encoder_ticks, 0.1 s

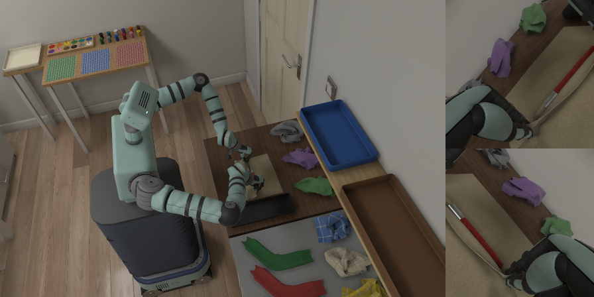R joints 83 51 -91 106 61 -73 108, 532 -113 796, -5 0 -100, 100 7 -5, 0, tips 13 33 105, 20 39 105, 5 40 106. L joints 102 39 -112 102 63 -62 123, 529 62 795, -4 0 -100, -100 7 4, 0, tips 11 -34 106, 14 -43 106, 4 -39 106. Torso joints 201. Base. Camera 284 -1055 2262, 8 64 -76, 97 -22 -9
2996,2623,1017,3257,2742,1217,3281,0,13,33,105,20,39,105,5,40,106,3210,2491,771,3214,2760,1341,3446,0,11,-34,106,14,-43,106,4,-39,106,201,0,0,2048

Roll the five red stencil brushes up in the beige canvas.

3004,2625,1020,3251,2774,1222,3262,0,14,50,98,17,31,101,4,34,103,3226,2488,767,3205,2800,1352,3416,0,15,-53,99,17,-31,101,4,-33,103,201,0,0,2048
